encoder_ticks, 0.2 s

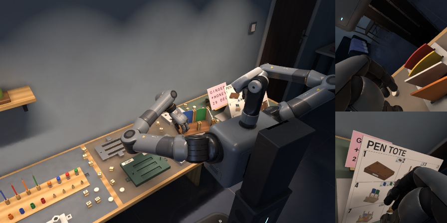R joints 57 133 -56 129 -92 59 -119, 419 -400 243, -1 0 -100, 82 -57 -1, 15, tips 17 31 124, 25 63 125, 6 62 125, -13 41 66. L joints 58 53 -49 110 118 -89 -99, 451 49 138, 11 -29 -95, 94 35 1, 25, tips 17 -26 123, 25 -67 125, 6 -67 124, -13 -41 67. Torso joints 575. Base. Camera -445 654 1012, 71 -41 -57, -48 -88 2
2700,3561,1410,3511,997,2717,690,15,17,31,124,25,63,125,6,62,125,-13,41,66,2712,2651,1489,3297,3391,1040,918,25,17,-26,123,25,-67,125,6,-67,124,-13,-41,67,575,0,0,2048

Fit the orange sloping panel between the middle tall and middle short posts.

2700,3561,1411,3511,997,2718,690,15,17,31,124,25,63,125,6,63,125,-13,41,66,2678,2696,1502,3308,3412,975,821,24,17,-26,123,25,-67,125,6,-67,124,-13,-41,66,575,0,0,2048
